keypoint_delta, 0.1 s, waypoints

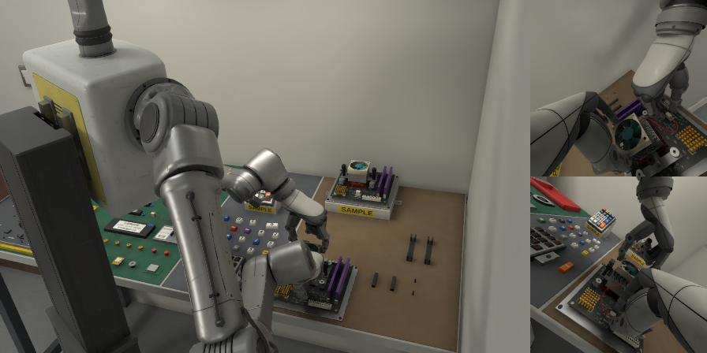R 35 837 878, 3 100 8, 34 -9 94, 4, tips 16 36 134, 17 66 136, 7 46 73, -11 43 67. L 55 787 982, 2 100 -1, -94 2 35, 35, tips 13 -14 134, 17 -84 135, 7 -48 68, -11 -47 60. Base. Camera 880, -4 51 86, 100 7 0

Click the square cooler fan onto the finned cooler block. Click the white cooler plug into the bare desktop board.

R509492487473498499471501491t501500499i500499500m500501506r500500503 L498503489511500492482502503t500478497i501520496m500500500r499501500 B500500500
